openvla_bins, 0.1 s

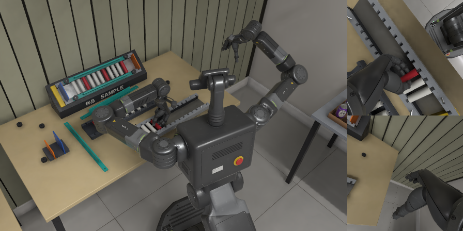R 297 -321 1726, -3 70 71, -46 -64 62, 96, tips 15 -12 123, 21 106 124, 4 106 125, -13 107 122, -28 104 102. L -87 44 1675, -50 82 28, -59 -8 -81, 20, tips 15 -30 124, 24 -66 125, 6 -64 124, -10 -43 56, -22 -42 51. Base. Camera 1260, 3 -70 -71

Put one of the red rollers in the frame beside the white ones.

128 128 128 128 128 128 255 128 128 128 128 128 128 128 128 128 128 128 128 128 128 128 130 124 126 128 128 128 67 128 128 128 128 128 128 128 128 128 128 128 128 128 128 128 128 128 128
